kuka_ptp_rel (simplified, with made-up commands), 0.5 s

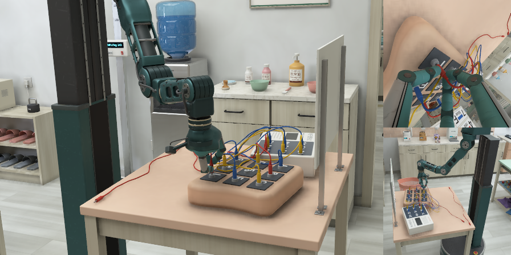R joints 40 28 72 1 -101 -135, 423 -194 116, -6 65 -76, -7 75 65, 5, tips 0 -22 153, 5 3 151, -4 3 152. Torso joints 795. Base. Camera 910 -1449 552, -39 89 -24, 92 39 -4

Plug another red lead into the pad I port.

PTP_REL {A1 -0.14, A2 0.01, A3 -0.73, A4 -0.01, A5 0.69, A6 0.13}
GRIP(5.6)
